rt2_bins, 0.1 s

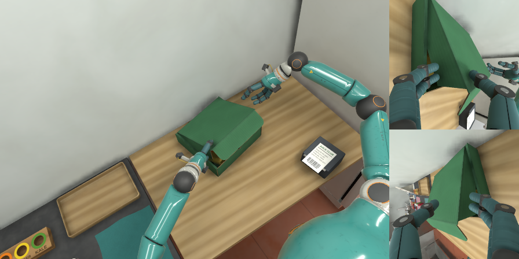R 665 -194 201, 30 69 -66, -6 -68 -73, 58, tips 0 -38 146, 12 37 147, -12 37 147. L 593 73 159, 51 -66 -55, 8 -60 80, 57, tips 0 37 145, 12 -37 147, -12 -36 147. Base. Camera 53 297 1189, 52 -19 -83, -53 -83 -15

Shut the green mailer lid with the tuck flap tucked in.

0 127 129 131 124 133 119 140 128 128 128 128 128 128 128 128 128 128 128 128 130 134 129 142 128 128 128 128 128 128 128 128 128 128 128 128
